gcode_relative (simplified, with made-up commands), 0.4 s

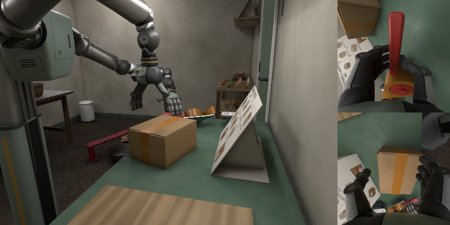R 503 -220 238, 0 -1 -100, -87 50 0, 110, tips 0 -64 145, 23 63 147, 0 63 146, -23 63 147. L 636 214 82, 14 -74 -65, -4 66 -75, 16, tips 0 19 145, 23 -15 147, 0 -15 147, -23 -14 145. Base. Camera 521 -1015 427, 5 96 -26, 100 -6 -3

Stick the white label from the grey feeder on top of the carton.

T1 G91 G1 X0.0 Y0.0 Z0.0 A0.0 B0.0 C0.0 S109.0
T2 G91 G1 X-8.6 Y12.2 Z-10.6 A14.9 B1.3 C-16.2 S1.3
